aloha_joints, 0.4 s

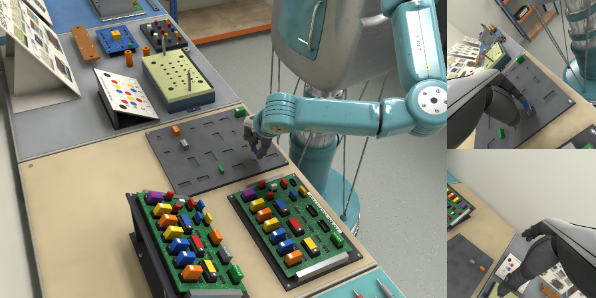R joints 122 2 -87 89 -101 92 -94, 467 69 393, 0 0 -100, 100 0 0, 96, tips 15 -12 123, 21 106 124, 4 106 125. L joints 30 57 -41 106 90 -67 -63, 377 239 37, 0 0 -100, 0 100 0, 5, tips 15 -33 123, 15 -62 125, 7 -44 69. Torso joints 331. Base. Camera 806 944 780, -32 -67 -67, -91 42 1
[0.518, 0.992, -0.718, 1.843, 1.567, -1.164, -1.092, 0.05, 0.015, -0.033, 0.123, 0.015, -0.062, 0.125, 0.007, -0.044, 0.069, 2.137, 0.033, -1.524, 1.548, -1.758, 1.606, -1.633, 1.00, 0.015, -0.012, 0.123, 0.021, 0.106, 0.124, 0.004, 0.106, 0.125, 0.331, 0.000, 0.000, 0.000]

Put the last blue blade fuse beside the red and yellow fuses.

[0.424, 1.202, -0.595, 1.899, 1.773, -1.153, -1.201, 0.00, 0.016, -0.043, 0.120, 0.017, -0.049, 0.121, 0.007, -0.044, 0.066, 2.137, 0.032, -1.525, 1.548, -1.758, 1.606, -1.633, 1.00, 0.015, -0.012, 0.123, 0.021, 0.106, 0.124, 0.004, 0.106, 0.125, 0.331, 0.000, 0.000, 0.000]
